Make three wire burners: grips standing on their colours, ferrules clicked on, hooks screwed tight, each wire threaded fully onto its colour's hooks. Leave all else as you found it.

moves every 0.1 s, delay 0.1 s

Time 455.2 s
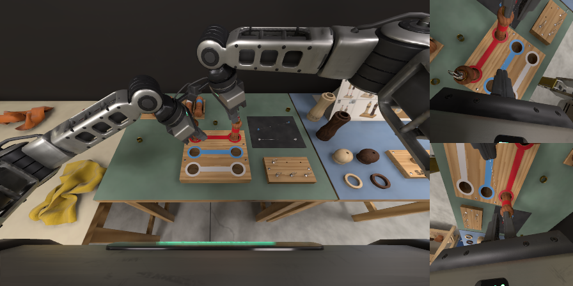C555 R514585333528596505457508590011e568529309 L491595323548587514536495407000e402569285 E500555

R498499498519501511500 L494488512507506528500
R499501497521501512500 L493487513512506528500
R499501497521502512500 L494487514518507525500
R499500497521502512500 L496487514523509521500
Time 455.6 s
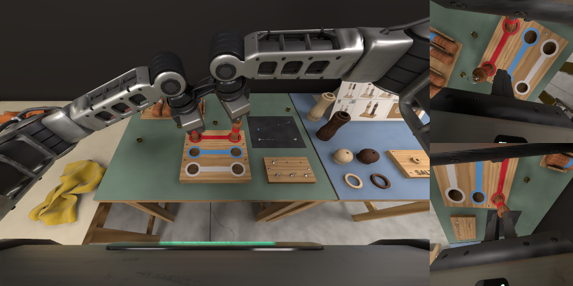C555 R513584332513593534460474588011e579529306 L487590328511596526524523405000e415558299 E500555

R499500497521501512500 L498487514525510517500
R499501498521501512500 L499489514527511513500
R499501499521501512500 L500492515529512510500
R499502501522502511500e509513496 L500494515529512507500
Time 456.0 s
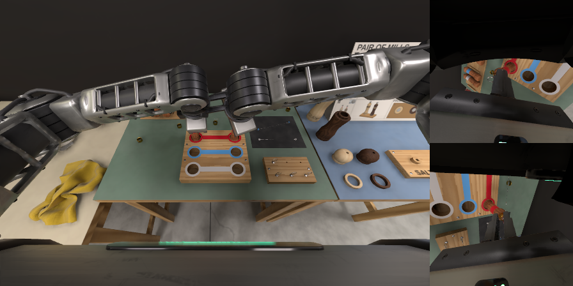C555 R512584331498579561469441575011e586533303 L487585335497580560500560420000e417553302 E500555

R500503502522502511500 L501495515529513505500
R500503502522501512500 L502498514530513500500
R500502502522501512500 L502501513530513496500e480506487
R500502501522501512500 L503504511529512492500e481511485
